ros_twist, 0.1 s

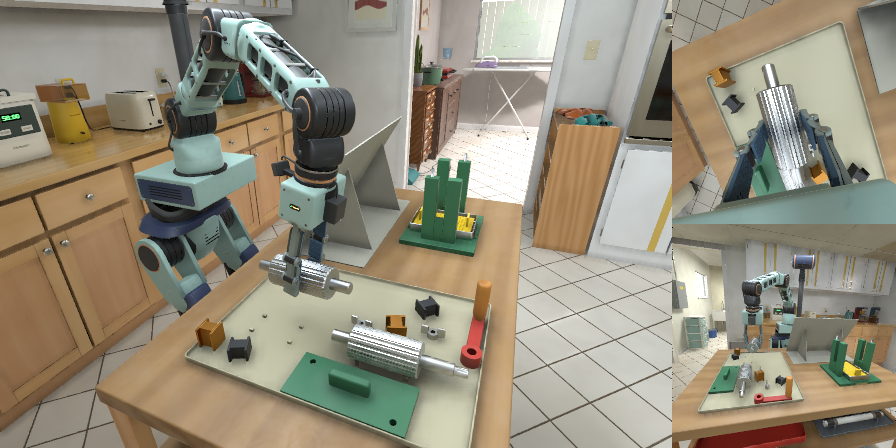R 535 -323 117, -19 1 -98, 10 100 -1, 54. Base. Camera 824 -807 487, -38 81 -44, 91 41 -3

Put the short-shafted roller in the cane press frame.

twist: {linear: {x: 0.150, y: 0.152, z: 0.111}, angular: {x: 0.01, y: -0.25, z: -0.64}}
gripper: {position: 0.046}
cmd_vel: {linear: {x: 0.000, y: 0.000}, angular: {z: 0.00}}
